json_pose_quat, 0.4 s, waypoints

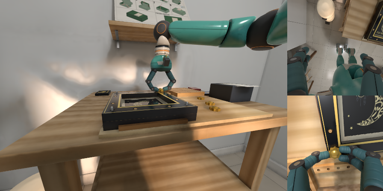R 539 -256 848, 0 1 -100, 25 97 1, 19, tips 0 -20 129, 12 17 130, -12 15 130. L 359 192 1070, 0 0 -100, 0 -100 0, 126, tips 0 75 145, 12 -74 147, -12 -74 147. Base. Camera 178 -35 925, 91 -36 -22, -37 -93 0
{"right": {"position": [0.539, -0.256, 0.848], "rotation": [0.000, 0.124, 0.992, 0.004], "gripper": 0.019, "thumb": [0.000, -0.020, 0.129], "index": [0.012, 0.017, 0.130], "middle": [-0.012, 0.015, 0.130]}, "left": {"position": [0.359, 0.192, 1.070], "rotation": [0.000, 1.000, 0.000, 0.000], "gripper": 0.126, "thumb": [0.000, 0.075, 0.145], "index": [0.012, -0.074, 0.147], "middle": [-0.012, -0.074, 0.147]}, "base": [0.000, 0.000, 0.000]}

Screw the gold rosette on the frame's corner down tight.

{"right": {"position": [0.537, -0.257, 0.846], "rotation": [0.001, 0.561, 0.827, 0.002], "gripper": 0.004, "thumb": [0.000, -0.012, 0.125], "index": [0.012, 0.009, 0.127], "middle": [-0.012, 0.008, 0.127]}}
